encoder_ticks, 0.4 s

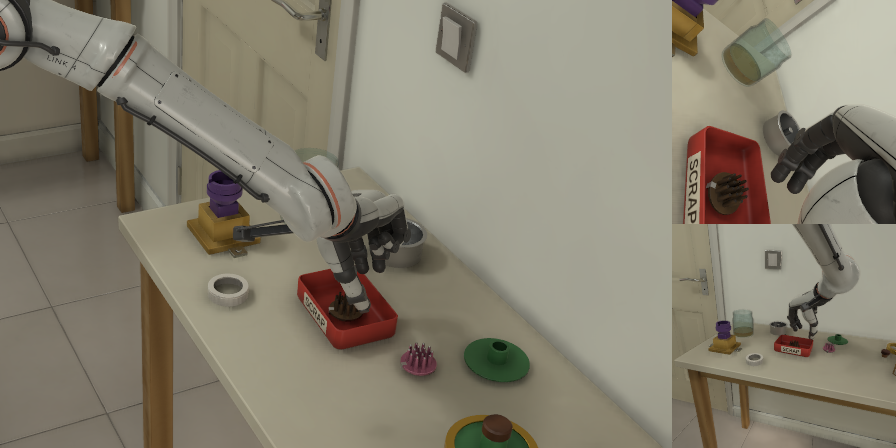R joints 37 37 87 47 57 -144, 707 -293 889, 33 -13 -93, 69 70 15, 58, tips 21 27 177, 34 106 178, 9 107 178, -14 58 93, -30 56 84. Torso joints 465. Camera -93 -1206 1751, 53 66 -54, 81 -58 9
2474,2466,3036,2583,2702,414,58,21,27,177,34,106,178,9,107,178,-14,58,93,-30,56,84,465

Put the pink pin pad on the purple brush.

2505,2539,2879,2455,2734,700,59,21,26,177,34,106,178,8,107,178,-14,58,93,-30,56,84,465
